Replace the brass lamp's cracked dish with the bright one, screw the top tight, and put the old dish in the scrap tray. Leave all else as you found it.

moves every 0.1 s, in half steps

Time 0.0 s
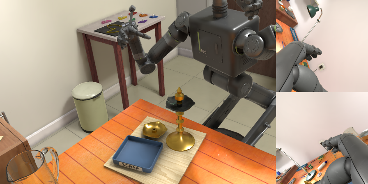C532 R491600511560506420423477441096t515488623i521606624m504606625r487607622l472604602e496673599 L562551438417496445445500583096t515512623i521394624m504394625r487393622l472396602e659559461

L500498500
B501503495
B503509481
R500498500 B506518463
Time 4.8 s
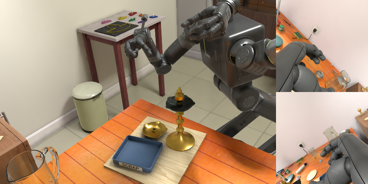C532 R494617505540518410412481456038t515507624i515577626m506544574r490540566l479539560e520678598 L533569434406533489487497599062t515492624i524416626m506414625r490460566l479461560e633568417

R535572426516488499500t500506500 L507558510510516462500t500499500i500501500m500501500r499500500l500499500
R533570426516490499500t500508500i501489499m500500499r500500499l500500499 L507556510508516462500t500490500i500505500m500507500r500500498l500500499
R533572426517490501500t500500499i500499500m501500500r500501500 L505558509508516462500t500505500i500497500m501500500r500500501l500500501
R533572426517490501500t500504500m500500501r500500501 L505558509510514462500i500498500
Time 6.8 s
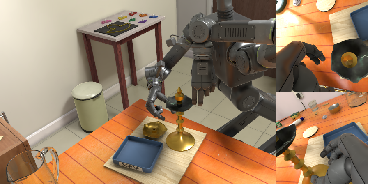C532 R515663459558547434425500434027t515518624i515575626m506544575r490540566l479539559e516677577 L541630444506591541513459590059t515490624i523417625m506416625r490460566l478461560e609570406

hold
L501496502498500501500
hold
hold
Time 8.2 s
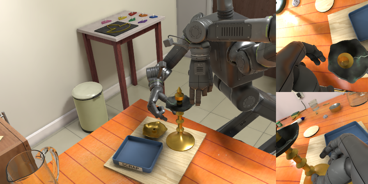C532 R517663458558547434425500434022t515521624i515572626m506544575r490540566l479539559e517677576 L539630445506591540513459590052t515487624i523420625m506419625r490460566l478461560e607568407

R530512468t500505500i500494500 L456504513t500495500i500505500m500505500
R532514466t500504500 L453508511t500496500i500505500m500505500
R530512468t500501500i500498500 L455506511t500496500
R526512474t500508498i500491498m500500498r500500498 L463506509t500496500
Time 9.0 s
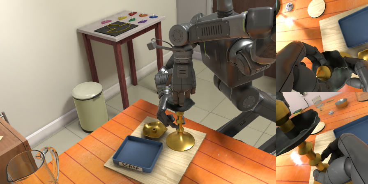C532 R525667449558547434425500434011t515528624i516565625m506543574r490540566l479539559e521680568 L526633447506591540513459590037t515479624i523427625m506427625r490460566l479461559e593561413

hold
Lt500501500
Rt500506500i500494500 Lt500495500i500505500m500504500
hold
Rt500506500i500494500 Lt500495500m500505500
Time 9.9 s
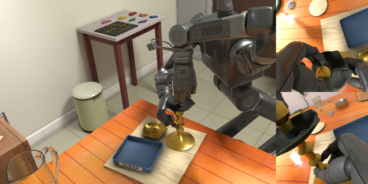C532 R525667449558547434425500434004t515534625i515562626m506544574r490540566l479539559e521680568 L526633447503591541508459591031t514475624i524430625m506430625r490460565l479461559e594560413

R501502502t501516494i503480493r500500497l501500497 L505498503500446500500t502483495m500509497r500500497e490500501
Rt501518493i503480492m500500497l501500497 L507498504500420500500t502482495i499511498m500510497r500500497l501499497e483502499
R501504504i503481493m500500497r500500497l501501498 L510496505500396500500t502483495r500500497e479504500
Rm500500497r500500497l500500498 L510496507500380500500r500500497l500500498e477504500
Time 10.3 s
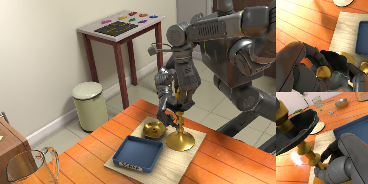C532 R525667449558547434425500434003t516534624i515560625m507544571r490540563l479539556e522680568 L526633447483591537462459583028t515474624i524431626m506431625r490460561l479460555e591560413

Rm500500497r500500497l500500498 L509498510500374500500r500500497l500500498e477506498
Rm500500497r500500497l500500498 L507498510500374500500e478508496
L507496510500372500500r500499497l500499498e484510494
Rm500500497r500501497l500501498 L506496513500374500500e489508497
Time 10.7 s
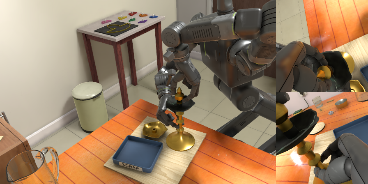C532 R525668449558547434425500434003t516534624i516560625m507544567r490540559l479540554e522680568 L527633448460591510412459524028t515475624i524431626m507431625r490460558l479460553e586561413

L502496514502372499500e492508494
Rm500500497l500501498 L499496513502374499500r499499499l500499499e499502498
Rr499501499 L499496511500372500500e505504494
L497496511500372500500e510502497
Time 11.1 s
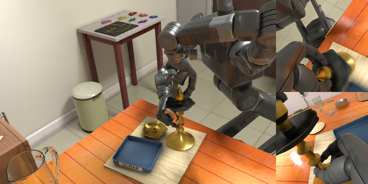C532 R525668449558547434425500434003t516534624i516560625m507544564r490541557l478541551e522680568 L527633448467591476426459447028t515475624i524432625m507432625r490458557l478459552e586562413

Rm500501499r499501499l500501499 L495498510500374500500t502481495i498509498m499508497r500499499e516498499
L494496508501372502500e521496500
L493496504501372502500e525488507
Rr500501499 L492496502501372502500e526490505
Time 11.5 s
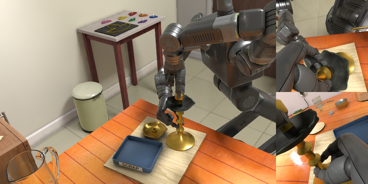C532 R525667449558547434425500434003t516534624i516560625m507545563r490542556l478542551e522680568 L526633448498591459494459409028t514475624i523432626m506432625r490458556l478459551e589561413

L492496502500374500500e528480517
L492496500501384502500e529468529
L493496498499398502500t504482496i499508498m500507498e526468532
L498496499499428502500e518486513
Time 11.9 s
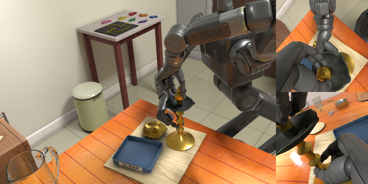C532 R525667449558547434425500434003t516534624i516560625m507545563r490543556l478542550e522680569 L526632448528591470561459432028t514475624i523432626m506432625r490458556l478459551e594555418

L498498501498464501500
Lt503483496
L501498502t503484496i499507498m500506498
Lt503485496
Lt502489498i500505499m500504499
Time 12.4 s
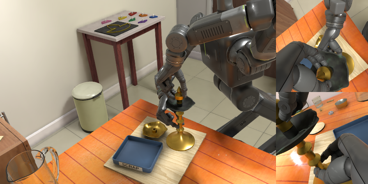C532 R525668449558547434425500434003t516534624i516560625m507545563r490543556l478542550e522680568 L526633448533591475571459443029t514475624i523432625m506432625r490458556l478459551e594555419

L501498502501504502500t501496500i500502500m500502500
L501498504501512502500t500501500i500499500m500499500
L503498503500534500500t500501500m500499500
L506498505498560501500t500501500i500498500m500498500
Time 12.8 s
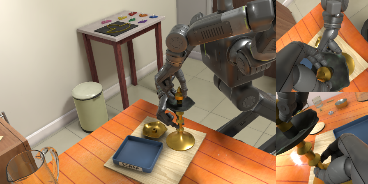C532 R525668449558547434425500434003t516534624i516560625m507545563r490543556l478542550e522680568 L526632449529591472565459436032t514478625i523431626m505431626r490458556l478459551e594556417

L508498506500590500500t500502500i500497500m500497500e478542460
L510498505500614500500t499503500i500496500m500496500e471548458
L509498502500626500500e469546465
L509498502500628500500t500501500r500501502l500501502e470536475
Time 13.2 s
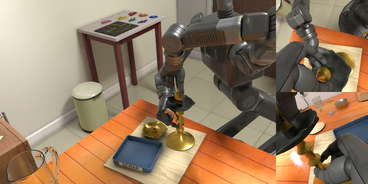C532 R525668449558547434425500434003t516534624i516560625m507545563r490543556l478542550e522680568 L526632449503591459507459409038t514480625i524427626m506427626r490458556l478459551e589564410

L511498501500630500500r500501504l501503503e472530481
L510498497500626500500m501500500r500503505l501502505e475524486
L509498495500626500500r500501506e478522490
L507498494499628498500e481520491
